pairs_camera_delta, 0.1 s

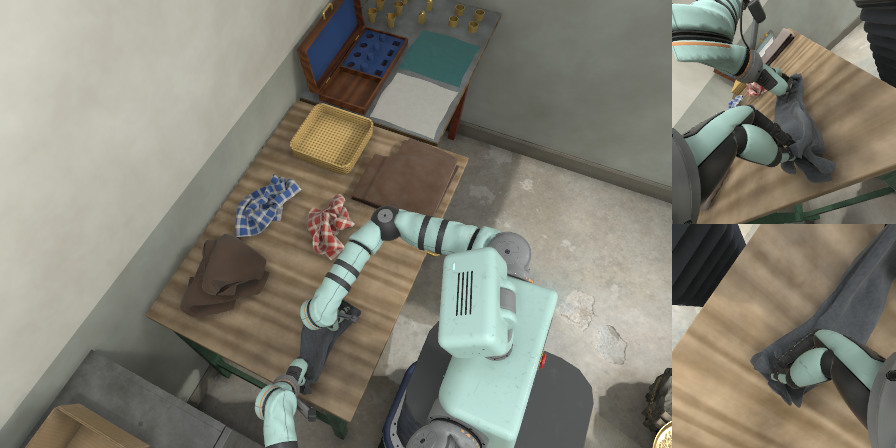R 29 246 1372, 50 -32 80, -28 82 50, 0, tips 14 35 105, 18 45 106, 4 40 106. L -85 394 1254, 7 45 89, -22 88 -43, 0, tips 10 -31 105, 18 -41 105, 2 -41 105. Base. Camera 2148, -5 -50 -86

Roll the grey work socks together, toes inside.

R: position x=-2 y=+3 z=-1 thumb thumb_x=+3 thumb_y=+33 thumb_z=-19 index index_x=-3 index_y=-25 index_z=-13 middle middle_x=+1 middle_y=-13 middle_z=-8 | L: position x=-2 y=+11 z=+7 rotation rx=-2.0 ry=-0.2 rz=+1.4 thumb thumb_x=+8 thumb_y=-35 thumb_z=-20 index index_x=-3 index_y=+23 index_z=-13 middle middle_x=+3 middle_y=+9 middle_z=-6 | base forward=+0 left=+0 turn_left=+0.0
